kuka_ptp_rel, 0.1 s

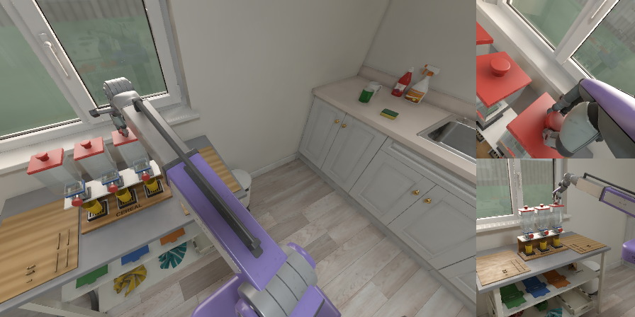R joints -9 109 194 3 -72 1, 787 142 410, -1 7 -100, 99 15 0, 20, tips 15 28 122, 24 63 123, 6 63 122, -8 29 64, -17 31 57. Torso joints 692. Base. Camera 23 124 874, 58 -41 -71, -58 -82 0

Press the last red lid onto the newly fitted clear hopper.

PTP_REL {A1 -0.01, A2 -0.10, A3 -1.2, A4 0.00, A5 0.10, A6 0.00}
GRIP(5.0)
